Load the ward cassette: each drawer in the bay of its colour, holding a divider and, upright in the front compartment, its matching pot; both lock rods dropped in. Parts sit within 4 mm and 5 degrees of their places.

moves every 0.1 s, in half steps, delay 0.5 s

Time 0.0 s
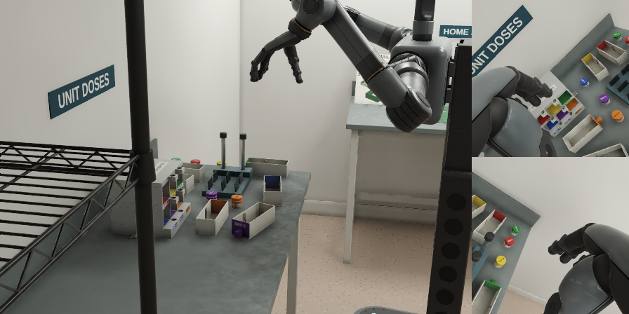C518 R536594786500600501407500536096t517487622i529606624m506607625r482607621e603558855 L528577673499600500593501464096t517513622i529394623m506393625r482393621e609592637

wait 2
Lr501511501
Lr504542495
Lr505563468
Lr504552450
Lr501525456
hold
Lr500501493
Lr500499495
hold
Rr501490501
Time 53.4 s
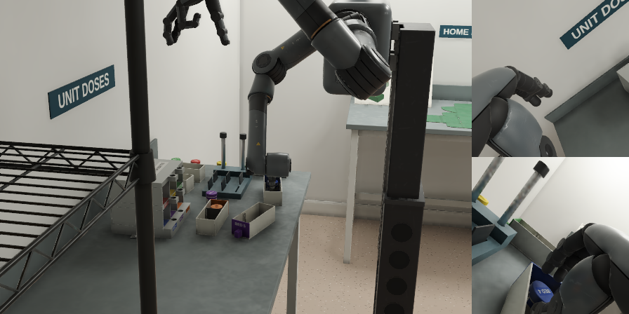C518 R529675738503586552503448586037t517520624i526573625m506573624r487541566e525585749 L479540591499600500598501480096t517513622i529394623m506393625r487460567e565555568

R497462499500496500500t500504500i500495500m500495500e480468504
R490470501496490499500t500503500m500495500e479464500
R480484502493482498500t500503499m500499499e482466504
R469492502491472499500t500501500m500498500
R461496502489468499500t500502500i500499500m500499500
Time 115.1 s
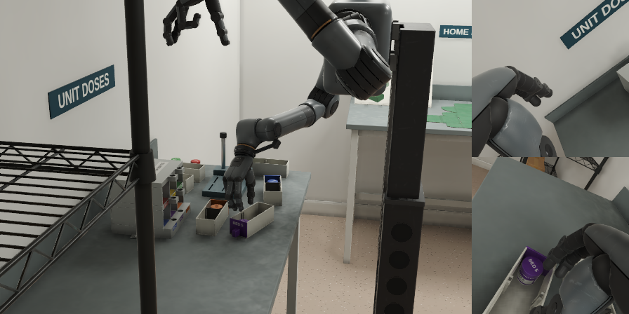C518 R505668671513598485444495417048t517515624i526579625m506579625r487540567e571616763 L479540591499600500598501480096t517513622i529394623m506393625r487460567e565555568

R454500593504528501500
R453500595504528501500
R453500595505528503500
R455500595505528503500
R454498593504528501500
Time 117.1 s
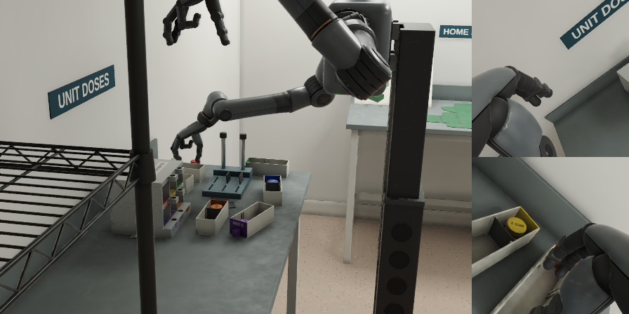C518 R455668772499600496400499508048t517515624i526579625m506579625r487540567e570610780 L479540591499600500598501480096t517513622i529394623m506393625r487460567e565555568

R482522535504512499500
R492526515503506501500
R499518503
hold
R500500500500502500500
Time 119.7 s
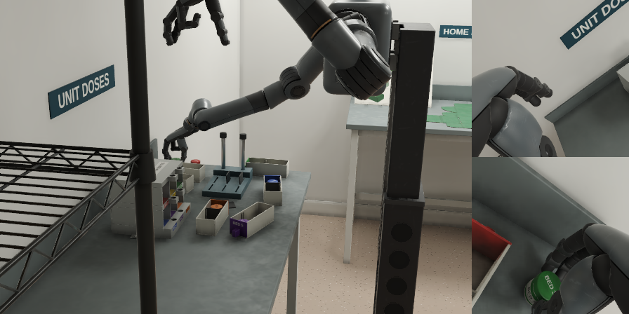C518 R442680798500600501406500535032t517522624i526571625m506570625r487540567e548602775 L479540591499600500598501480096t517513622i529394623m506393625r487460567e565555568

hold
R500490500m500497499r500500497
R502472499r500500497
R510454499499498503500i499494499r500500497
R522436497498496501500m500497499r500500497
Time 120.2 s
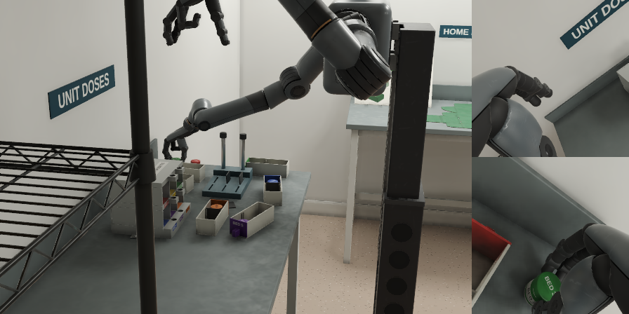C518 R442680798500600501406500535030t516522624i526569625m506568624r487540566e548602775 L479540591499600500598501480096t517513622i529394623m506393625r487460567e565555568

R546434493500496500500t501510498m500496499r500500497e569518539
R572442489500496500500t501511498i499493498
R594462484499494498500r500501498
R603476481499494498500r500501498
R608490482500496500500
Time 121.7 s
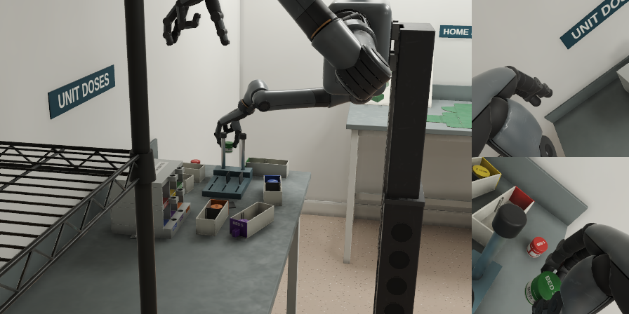C518 R494661789499600500403499526028t517523624i525569625m506567624r487542557e605609785 L479540591499600500598501480096t517513622i529394623m506393625r487460567e565555568

R532520496
R512520498
hold
hold
hold
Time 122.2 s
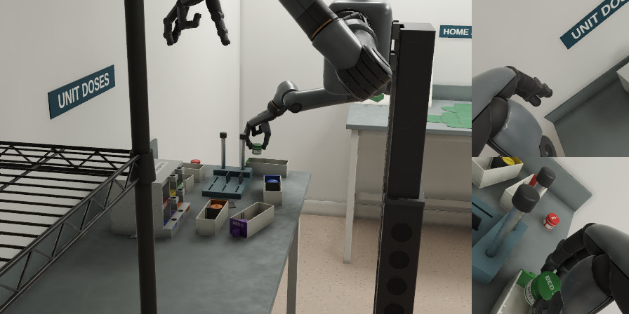C518 R519662785499600500402499522028t517523624i525569625m506567624r487542557e630599781 L479540591499600500598501480096t517513622i529394623m506393625r487460567e565555568

R500500500
R500506500
R502516499
R502526499501500497500
R500534500
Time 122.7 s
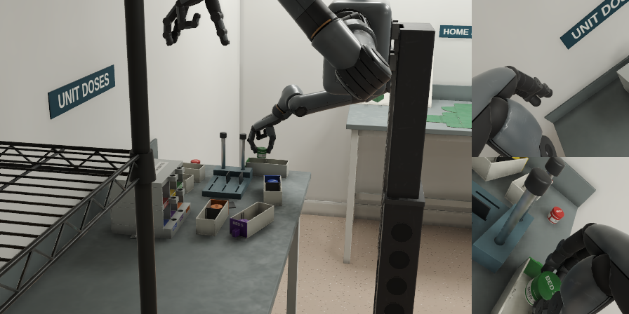C518 R521665784499600500402499522028t517523624i525569625m506567624r487542557e633598779 L479540591499600500598501480096t517513622i529394623m506393625r487460567e566555568

R500538500
R500538500
R500534500
R500532500
R500524500
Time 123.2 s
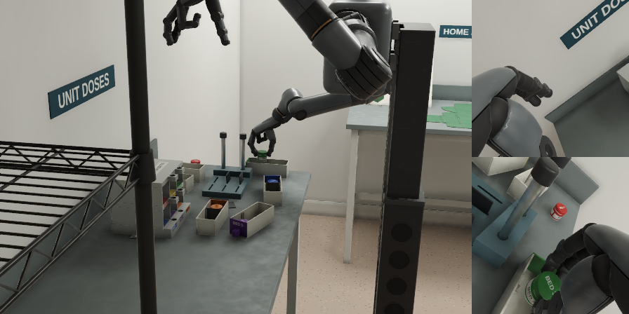C518 R522669784500600500402500522028t517523624i525569625m506567624r487542557e632599778 L479540591499600500598501480096t517513622i529394623m506393625r487460567e566555568

R500512500
hold
hold
Rt501509498i500495499m500497499r500501500
Rt500503500i500498500m500499500
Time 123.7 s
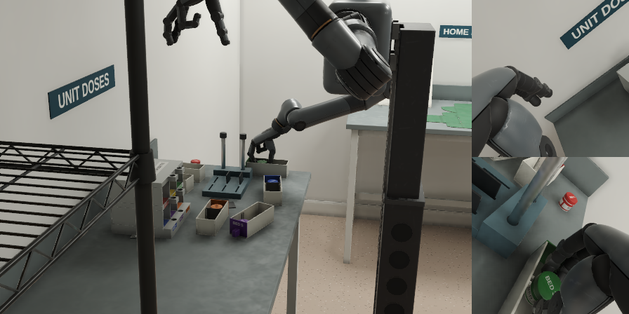C518 R522677784501600500402500522028t517523624i525569625m506567624r487542557e630602775 L479540591499600500598501480096t517513622i529394623m506393625r487460567e566555568

Rt500499500i500501500m500501500r500499500
Rt500499500i500501500r500499500
Rt500498500i500502500m500502500
Rt500498500i500502500m500503500
Rt500498500i500502500
Rt500499500
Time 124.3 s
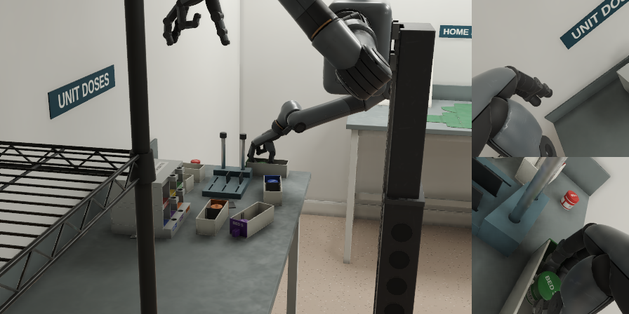C518 R522679784500600500402500522029t516523624i526569625m506567624r486543557e630602775 L479540591499600500598501480096t517513622i529394623m506393625r487460567e566555568

hold
hold
R500498500499500504500i500501500m500502500r500500502
R502496499503500516500r500499505
R503494497505500528500t501501500r500499505
R505492496507500535500r500499506
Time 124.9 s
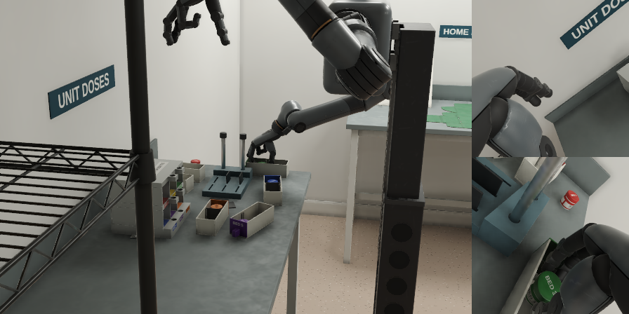C518 R522679784500600500402500522036t516519624i526572625m506571624r487542557e630602775 L479540591499600500598501480096t517513622i529394623m506393625r487460567e565555568

R504492499508500537500r500500505
R503494501509500535500r500500504
R500494500507500535500
R500496500507500535500
R498496501509500533500
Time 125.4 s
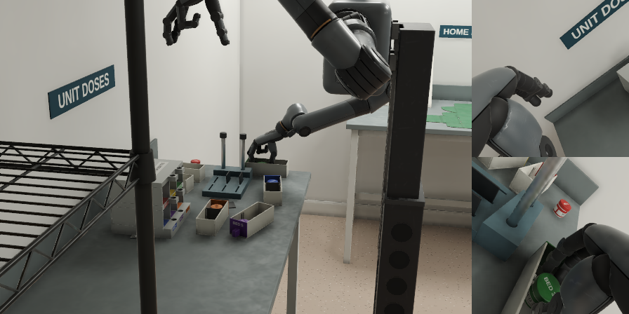C518 R521678784490599502403490522037t516519624i526573625m506573624r487541561e633602769 L479540591499600500598501480096t517513622i529394623m506393625r487460567e566555568

R492498502505500522500
R486498502
R483498506
R485500505
R490500503
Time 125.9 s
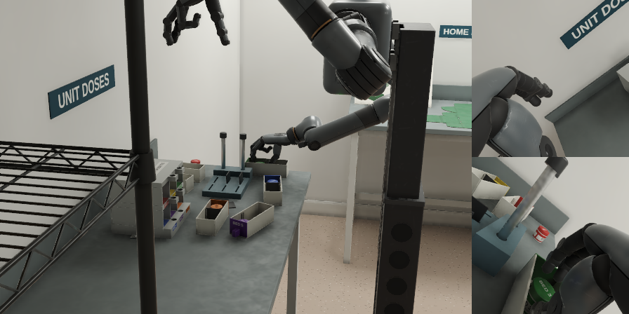C518 R520676784455589510413454520036t517520624i526573625m506573624r487540566e636604748 L479540591499600500598501480096t517513622i529394623m506393625r487460567e565555568

hold
hold
R504486499t500498500i500502500m500503500
R506472498t500492500i501508500m500508500
R504460499t500487500i501513500m500513500
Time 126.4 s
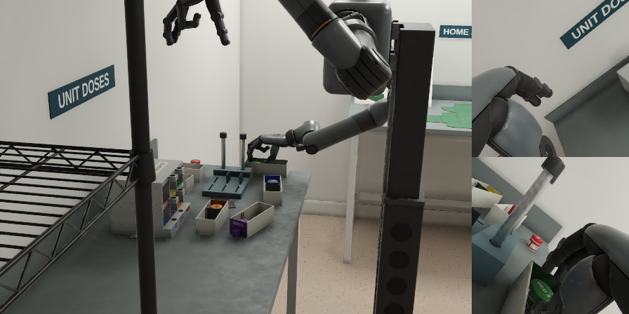C518 R517675785449586511417448519036t517520624i526573625m506573624r487540566e632606745 L479540591499600500598501480096t517513622i529394623m506393625r487460567e566555568

R502454499500496500500t500485500i501515500m500515500
R506458492501488497500
R511466482503480495500
R521478468504472494500
R526484458506466494500
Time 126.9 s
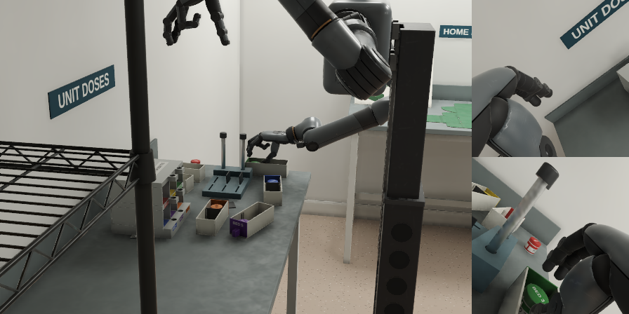C518 R517672785450586511416448519041t517518624i526576625m506576624r487540566e634605745 L479540591499600500598501480096t517513622i529394623m506393625r487460567e566555568

R531490452506464494500
R530494448506462494500
R530498448507462496500
R529498448507462496500
R530500448507462496500
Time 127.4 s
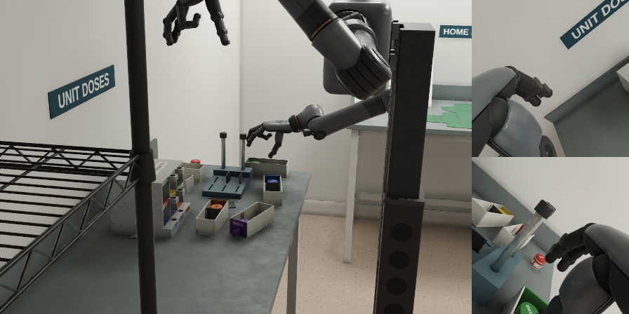C518 R521662780452587505413451503071t517503624i528591625m506591624r487540566e642598757 L479540591499600500598501480096t517513622i529394623m506393625r487460567e566555568

R527500447507462496500
R525500448507462496500
R522500451508462498500
R516500457508464499500
R507500462508464499500
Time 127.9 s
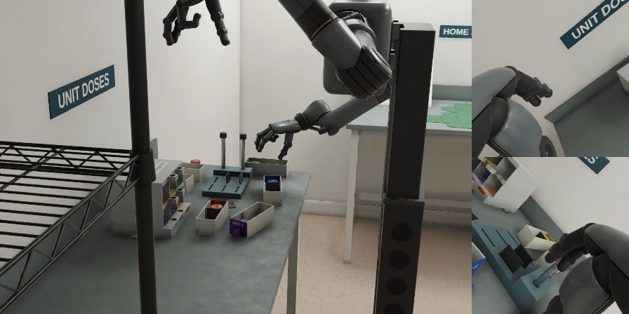C518 R529661765456590496415457469071t517503624i528591625m506591624r487540566e646586776 L479540591499600500598501480096t517513622i529394623m506393625r487460567e565555568

R499500465508462499500
R493500465508462499500
R489500459508462499500
R485498452508464499500
R483498440509464501500
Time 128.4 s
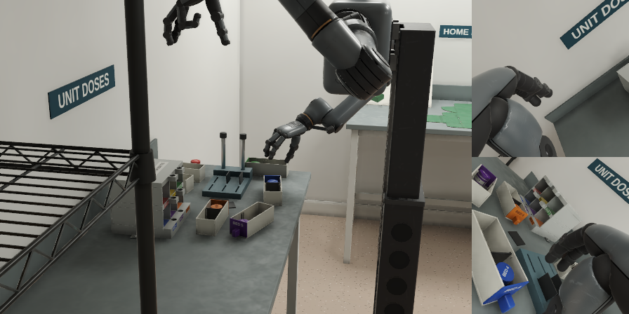C518 R535661752461591489430462439071t517503624i528591625m506591624r487540566e641578793 L479540591499600500598501480096t517513622i529394623m506393625r487460567e566555568

R484498432507462502500
R490500423507462502500
R496500422508462504500
R504498421508462504500
R511498423506462504500
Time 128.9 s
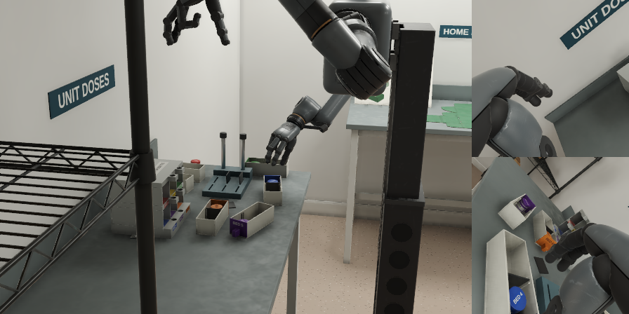C518 R533661740466593484455469416071t517503624i528591625m506591624r487540566e621575809 L479540591499600500598501480096t517513622i529394623m506393625r487460567e566555568

R509498432506464504500
R501498439506462504500
R483498447506462506500
R466500454506462506500
R457500459504462507500e396486458
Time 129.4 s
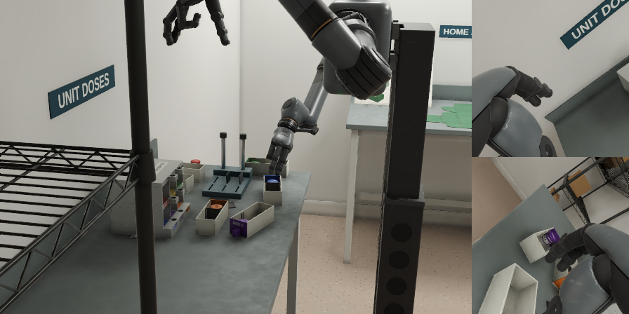C518 R532661720469593480488475404071t517503624i528591625m506591624r487540566e590576816 L479540591499600500598501480096t517513622i529394623m506393625r487460567e566555568

R452498461504462507500e412490455
R450498464504462507500e423494451
R449498466504464507500e431492451
R450498468502464508500e442496450
R448498469501462508500e448500450
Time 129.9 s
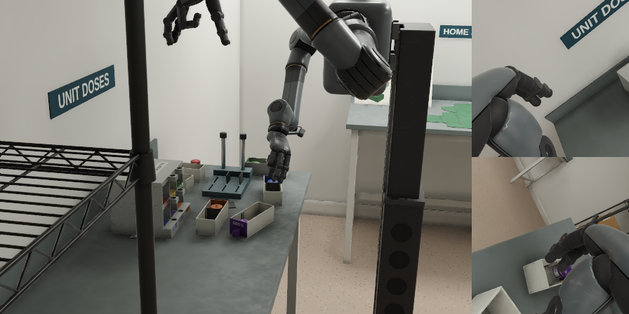C518 R530662707470592476520481404071t517503624i528591625m506591624r487540566e559573811 L479540591499600500598501480096t517513622i529394623m506393625r487460567e566555568

R446500471501462508500
R445500474501464510500
R443500474501464510500
R445500474501464508500
R444500476499464509500
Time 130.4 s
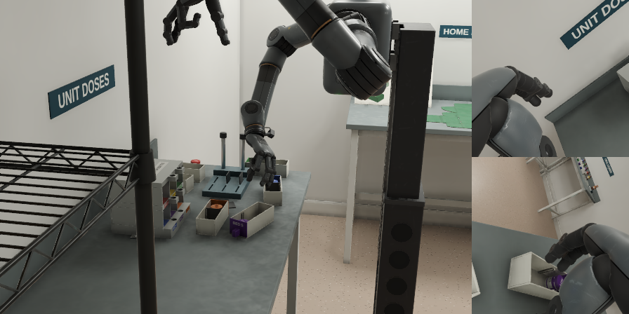C518 R515662697474591468556487418071t517503624i528591625m506591624r487540566e539571799 L479540591499600500598501480096t517513622i529394623m506393625r487460567e565555568

R445504478499464509500
R445510478499464509500
R446514477497464509500
R455520483497468509500
R467526488498474507500
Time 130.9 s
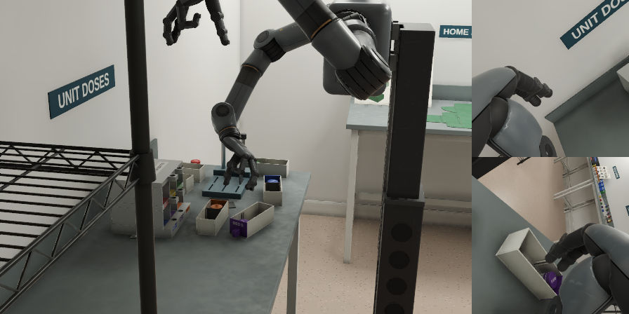C518 R500662690479589460581493442071t517503624i528591625m506591624r487540566e527572784 L479540591499600500598501480096t517513622i529394623m506393625r487460567e565555568

R481532494499484504500
R493530498499492504500
R501520502
hold
hold
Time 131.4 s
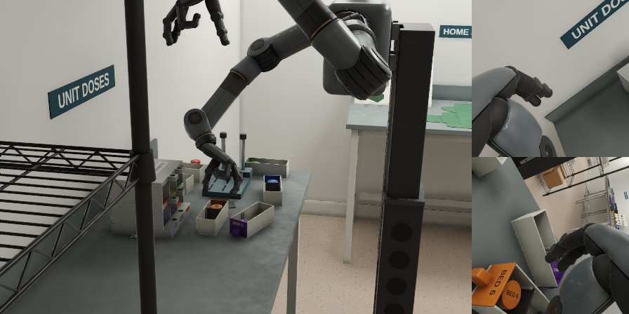C518 R487665684487587452596499471071t517503624i528591625m506591624r487540566e522577764 L479540591499600500598501480096t517513622i529394623m506393625r487460567e565555568

hold
R498516501
R501532502
R503538501
R501532502
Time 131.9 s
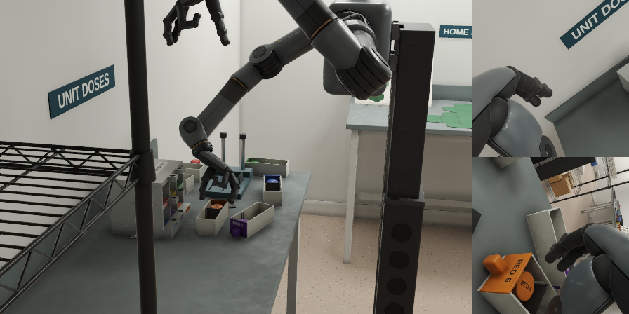C518 R486670683488586451597501477071t517503624i528591625m506591624r487540566e523581755 L479540591499600500598501480096t517513622i529394623m506393625r487460567e565555568

R500520500
R500508500
hold
hold
Rt500502500i500499500m500497500
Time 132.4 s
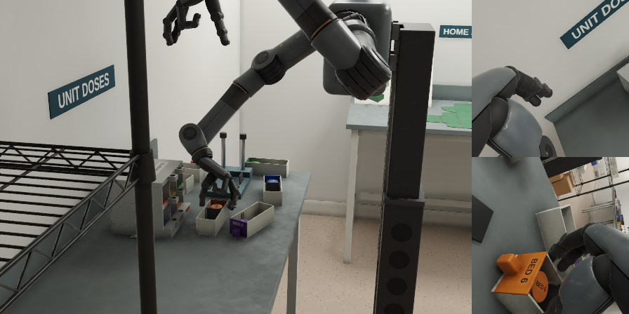C518 R486676684488586450597500477071t517503624i528591625m506591624r487540566e525585751 L479540591499600500598501480096t517513622i529394623m506393625r487460567e565555568

Rt500504500i500496500m500495500
Rt500504500m500495500
Rt500504500i500497500m500495500
Rt500504500i500496500m500495500
Rt500504500m500495500
Rt500504500i500496500m500495500
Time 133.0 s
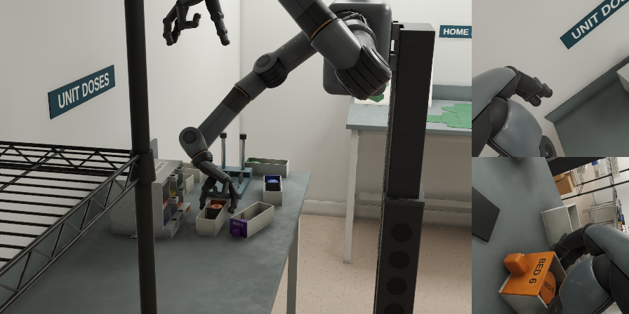C518 R486678684488586451597501477071t517503624i528591625m506591624r487540566e526587748 L479540591499600500598501480096t517513622i529394623m506393625r487460567e565555568

Rt500504500i500496500m500499500
Rt500499500i500496500
Ri500496500m500501500
Rt500505500i500498500m500497500
Rt501516499i500495500m500493499r500500498
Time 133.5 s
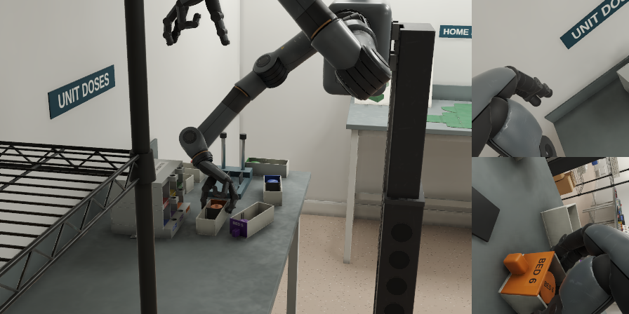C518 R485678684488586451597501477058t517509624i527585625m506583625r487540566e526587748 L479540591499600500598501480096t517513622i529394623m506393625r487460567e565555568

Rt501525497i499491499m500489498r500500497
Rt501525496i499489498m500489497
Rt501525496i499487498m500487497r500500497
R500496500m500486497r500500497
R500492500t502524496
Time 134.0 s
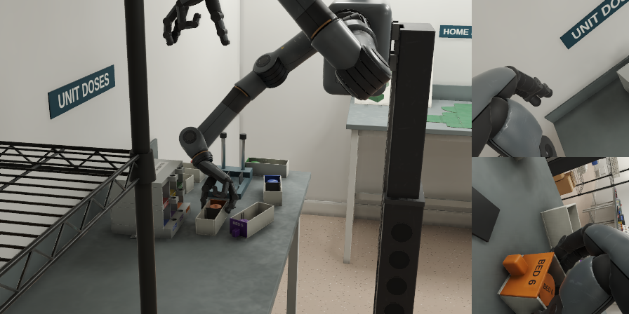C518 R485678684488586451597501477056t517509624i527581625m506582625r487540566e526587748 L479540591499600500598501480096t517513622i529394623m506393625r487460567e565555568

R500478500m500487497r500500497
R500464500
R501450502
R503444501r500501498
R500442500
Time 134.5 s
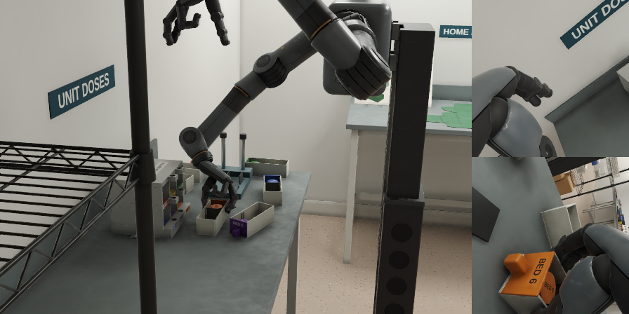C518 R486678684488586451597501477052t516512624i527581625m506581624r487541562e526587748 L479540591499600500598501480096t517513622i529394623m506393625r487460567e565555568

R500442500
R500442500t503525496r500501499
R500442500
R500444500
R500444500
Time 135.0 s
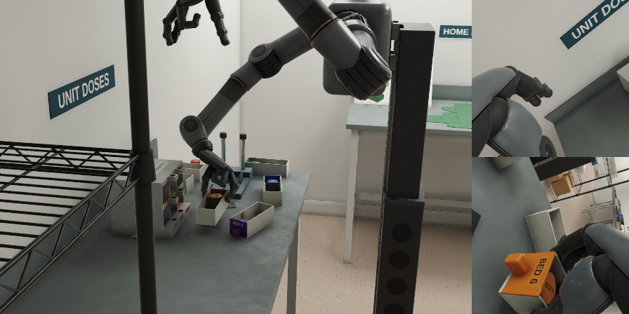C518 R486668684487586451597501477052t516512624i527581625m506581625r487541559e522579757 L479540591499600500598501480096t517513622i529394623m506393625r487460567e565555568

R500444500
R501444502
R503444501e493462517
R500446500e494462515
R500460500499506498500
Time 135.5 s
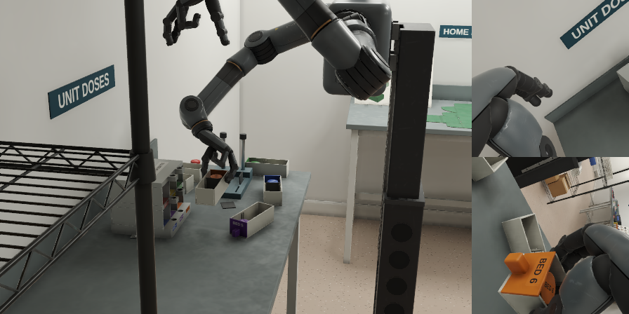C518 R486653684487586451597501477052t517512624i527581625m506581625r487542557e519570765 L479540591499600500598501480096t517513622i529394623m506393625r487460567e565555568

R502474499499512498500
R502484499500520500500
R502486499498528501500
R504486501498534501500
R506486500498536501500
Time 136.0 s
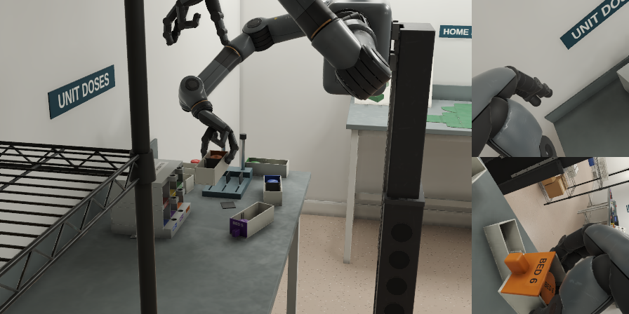C518 R486638684487586451597501477052t517512624i527581625m506581625r487542557e517560770 L479540591499600500598501480096t517513622i529394623m506393625r487460567e565555568

R508486499498536501500
R508486499498538501500
R510486499498538501500
R512488498498536501500
R514490498498536501500
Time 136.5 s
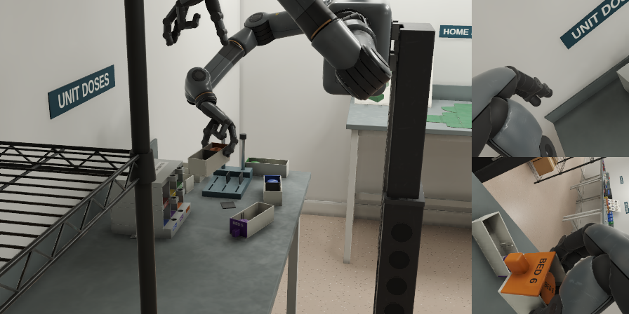C518 R486633684477586454590501457052t517512624i527581625m506581625r487542557e519557778 L479540591499600500598501480096t517513622i529394623m506393625r487460567e565555568

R516494499498536501500
R518496498498536501500
R516496497500538500500
R515498495500538500500
R517500494498536501500
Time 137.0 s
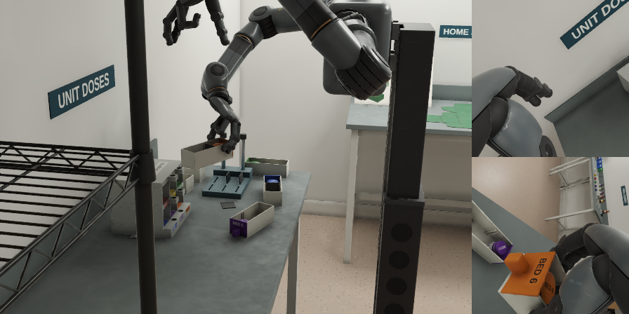C518 R488630684462586464570501428052t517512624i527581625m506581625r487542557e523552787 L479540591499600500598501480096t517513622i529394623m506393625r487460567e565555568

R517502494498536501500
R516502497501538502500
R514504498501538502500
R512508498501538502500
R510510499501536502500
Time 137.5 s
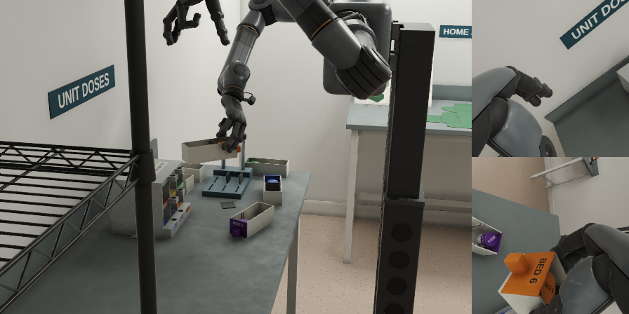C518 R491629683452585479541500409052t517512624i527581625m506581625r487542557e521540786 L479540591499600500598501480096t517513622i529394623m506393625r487460567e565555568

R508512499501536502500
R506512498501538502500
R503512497501538502500
R503512497501532502500
R503512497501526502500
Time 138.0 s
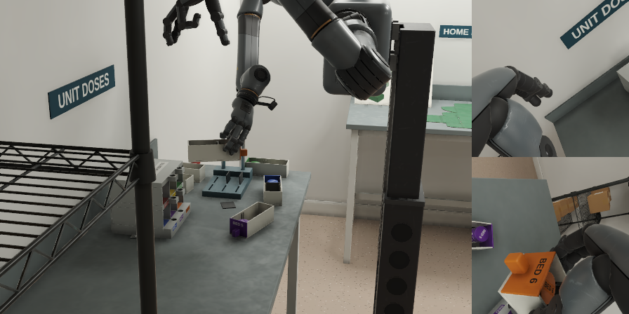C518 R495630683447585496507500400052t517512624i527581625m506581625r487542557e517522768 L479540591499600500598501480096t517513622i529394623m506393625r487460567e565555568

R501518497501518502500e495516470
R500528500501512502500e494524475
R500544500e491542486
R500558500e490566501
R500564500t501525496r500501499e492582515
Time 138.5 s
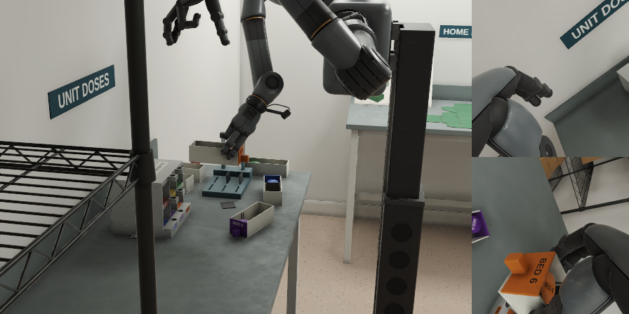C518 R496634683448584515474501404052t517512624i527581625m506581625r487542557e514522755 L479540591499600500598501480096t517513622i529394623m506393625r487460567e565555568

R501568502e497588522
R501566502e503594528
R501566502e509594535
R500564500e514588525
R502564499e519582525
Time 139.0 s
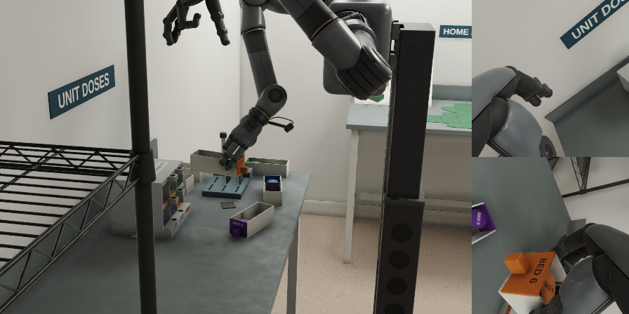C518 R496643683449584521464501407052t517512624i527581625m506581625r487542557e512532750 L479540591499600500598501480096t517513622i529394623m506393625r487460567e566554568

R500554500e522574522
R501542502e521560520
R501522502e513532513
hold
hold
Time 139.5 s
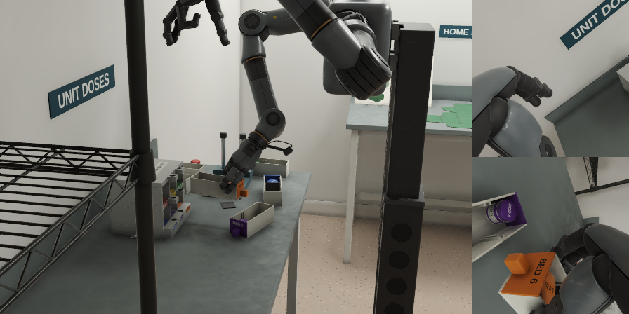C518 R496662683449584521464501407052t517512624i527581625m506581625r486543556e513556757 L479540591499600500598501480096t517513622i529394623m506393625r487460567e565555568

hold
hold
R496502493501500504500
R491506484502500506500e508524491
R489510480502500508500e511532490
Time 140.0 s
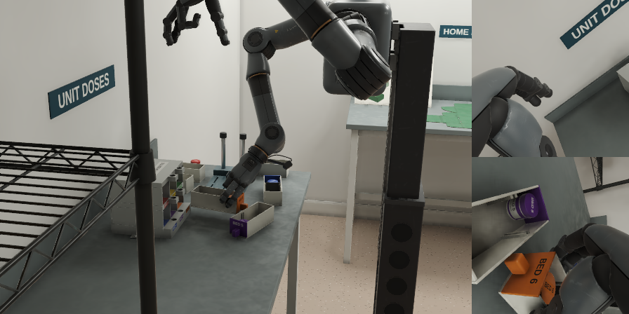C518 R496671683449584520465501407052t517512624i527581625m506581625r486543556e517568761 L479540591499600500598501480096t517513622i529394623m506393625r487460567e565555568

R489510480504502507500e511530488
R489508480504500507500e510526486
R491508484502500506500e510524492
R491506490e510522499
R489506499501500502500e511518507
R489500506499500498500e507508515
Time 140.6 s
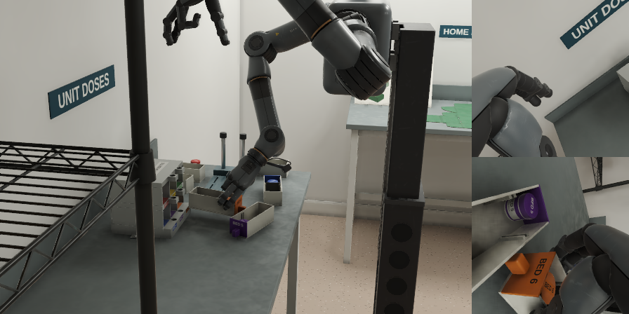C518 R494672681446581521464501407052t517512624i527581625m506581625r486543556e519572760 L479540591499600500598501480096t517513622i529394623m506393625r487460567e565555568

R490492508496500495500e504502520
R490488508496500493500e504498524
R487488506498500492500e503496522
R485488507498500492500
R485488505498500492500
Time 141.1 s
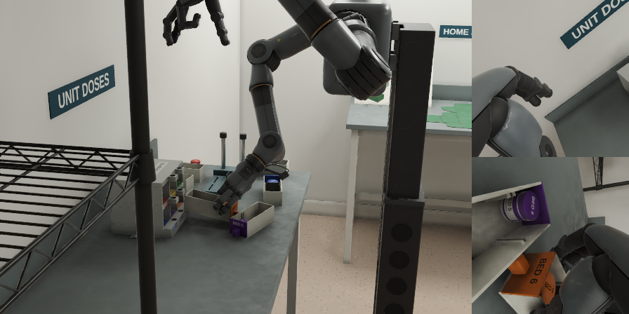C518 R491674677443579523464502407052t517512624i527581625m506581625r486543556e521578759 L479540591499600500598501480096t517513622i529394623m506393625r487460567e565555568

R485492505
R485496505499500498500
hold
hold
R500500500
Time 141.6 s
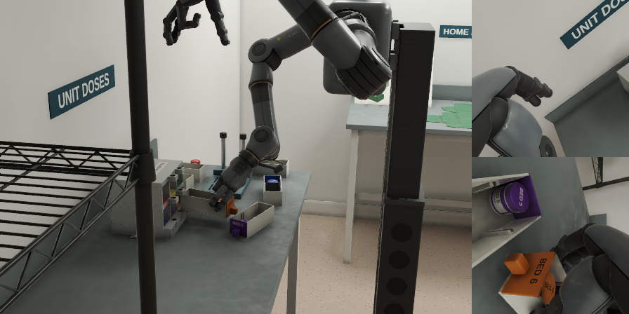C518 R488672679448583521464501407052t517512624i527581625m506581625r486543556e522577764 L479540591499600500598501480096t517513622i529394623m506393625r487460567e566554568

hold
R499500498
R498498492497500499500
R494498489497498497500t503525496
R491498499499494496500
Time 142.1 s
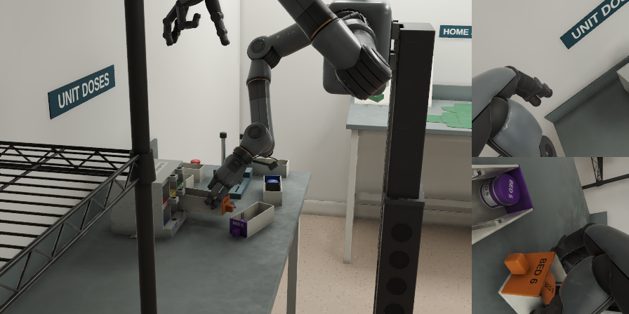C518 R486671680450584520464501407052t517512624i527581625m506581625r486543556e522576765 L479540591499600500598501480096t517513622i529394623m506393625r487460567e566555568

R489498510499490498500
R487498517499488498500
R485498519499486498500
R483498520500486500500
R483498520500486500500
R475500519500490500500
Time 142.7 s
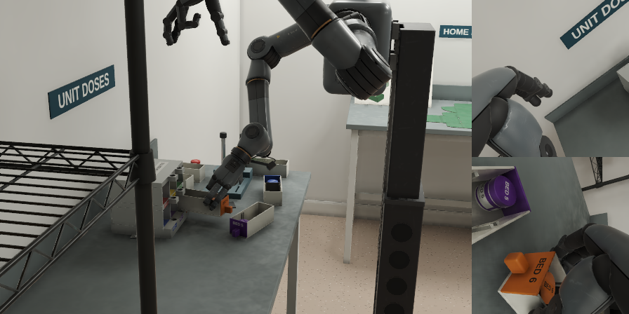C518 R484671679451585519466501406052t518512624i527581625m506580625r486543556e521575765 L479540591499600500598501480096t517513622i529394623m506393625r487460567e566555568

R465500516500494500500
R460500513t500525496e498496501
R457498510497498499500e497498497
R463500508
R471502507500500500500
